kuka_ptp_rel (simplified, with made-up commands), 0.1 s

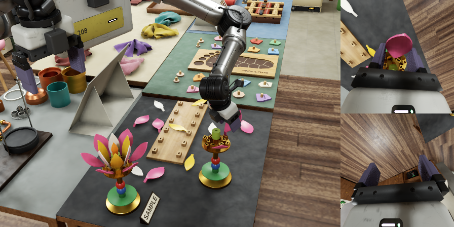R joints 111 64 -86 101 104 -110 40, 468 -388 650, 0 0 -100, 0 100 0, 94. L joints 62 33 -94 100 50 -97 -32, 475 196 224, 10 40 -91, 97 -24 -1, 52. Torso joints 553. Base. Camera 1073 -701 975, -58 60 -55, 74 68 -5

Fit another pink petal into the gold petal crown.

L: PTP_REL {A1 -0.18, A2 -0.10, A3 -0.07, A4 -0.24, A5 -0.17, A6 0.20, A7 -0.01}
L: GRIP(45.8)
